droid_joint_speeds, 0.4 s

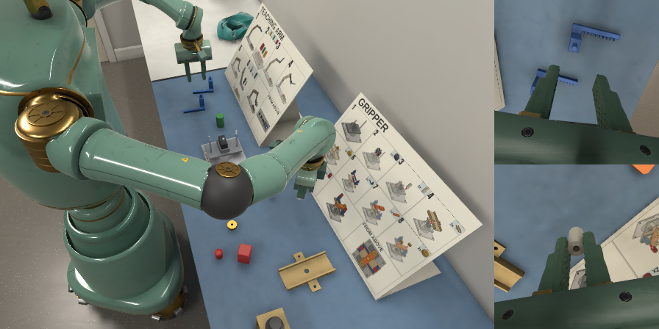R joints 96 42 -105 79 -114 87 -139, 566 -289 92, -1 0 -100, 50 87 0, 16. L joints 82 56 -84 123 111 -108 6, 407 234 124, 0 2 -100, -100 9 0, 38. Torso joints 287. Base. Camera 260 -754 847, 20 61 -77, 95 -31 0

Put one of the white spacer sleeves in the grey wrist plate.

[0.21, 0.00, 0.04, 0.66, -0.11, 0.22, 0.56, 0.93, 0.00, 0.00, 0.00, 0.00, 0.00, 0.00, 0.00, 0.66, 0.000, 0.000, 0.000, 0.000]
